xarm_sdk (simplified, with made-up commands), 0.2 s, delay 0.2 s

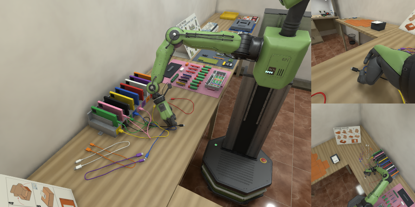R 371 -391 30, -24 45 -86, 87 49 2, 12, tips 17 28 107, 17 66 108, 6 44 74, -10 40 66. Base. Camera 1108 -134 789, -69 -35 -63, -44 90 -2
arm.set_servo_cartesian([371.2, -391.4, 29.5, 178.7, -30.8, 120.2])
arm.set_gripper_position(110)
arm.move_thumb(17.5, 27.5, 106.5)
arm.move_index(17.5, 66.2, 107.5)
arm.move_middle(6.4, 43.7, 74.1)
arm.move_ring(-10.0, 40.1, 65.9)
base.move(0.0, 0.0, 0.0)

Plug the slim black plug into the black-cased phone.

arm.set_servo_cartesian([363.0, -375.1, 14.1, 179.6, -29.9, 119.2])
arm.set_gripper_position(111)
arm.move_thumb(17.6, 27.6, 106.5)
arm.move_index(17.5, 66.0, 107.5)
arm.move_middle(6.4, 43.8, 74.3)
arm.move_ring(-10.0, 40.1, 66.0)
